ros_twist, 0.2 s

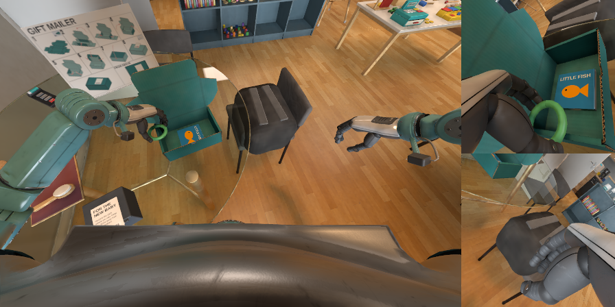R 400 -363 150, 0 0 -100, 82 57 0, 24, tips 15 27 124, 21 66 125, 4 66 125. L 475 262 119, 0 0 -100, -91 41 0, 63, tips 15 -6 125, 22 -85 125, 4 -85 125. Base. Head 0 62. Camera 144 0 564, 47 0 -88, 0 -100 0

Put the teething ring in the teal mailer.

right_twist: {linear: {x: 0.000, y: 0.000, z: 0.000}, angular: {x: 0.00, y: 0.00, z: 0.00}}
right_gripper: {position: 0.024}
right_thumb: {thumb_x: 0.000, thumb_y: 0.000, thumb_z: 0.000}
right_index: {index_x: 0.000, index_y: 0.000, index_z: 0.000}
right_middle: {middle_x: 0.000, middle_y: 0.000, middle_z: 0.000}
left_twist: {linear: {x: 0.113, y: -0.222, z: 0.002}, angular: {x: 0.01, y: 0.01, z: -0.02}}
left_gripper: {position: 0.049}
left_thumb: {thumb_x: 0.000, thumb_y: 0.000, thumb_z: 0.000}
left_index: {index_x: 0.000, index_y: 0.000, index_z: 0.000}
left_middle: {middle_x: 0.000, middle_y: 0.000, middle_z: 0.000}
cmd_vel: {linear: {x: 0.000, y: 0.000}, angular: {z: 0.00}}
head: {pan: 0.00, tilt: 0.00}
